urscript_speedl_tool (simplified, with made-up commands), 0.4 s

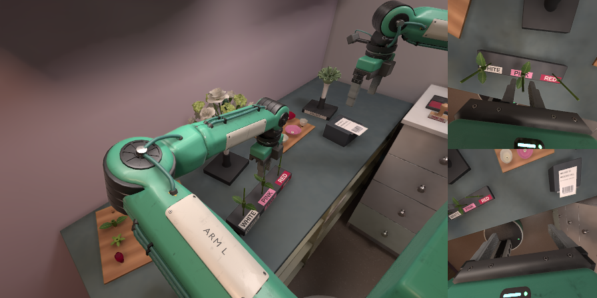R 409 352 640, 0 100 0, 81 0 59, 110. L 112 537 516, 0 100 0, 64 0 77, 27. Base. Camera 687, -2 65 76, 100 3 0

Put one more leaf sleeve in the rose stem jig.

right: speedl(in_tool([0.000, 0.000, 0.000, 0.00, 0.00, 0.00]), a=5)
right: rq_move(0)
left: speedl(in_tool([0.001, -0.089, -0.128, 0.00, 0.00, 0.29]), a=5)
left: rq_move(192)
set_base([0.000, 0.000, 0.000])
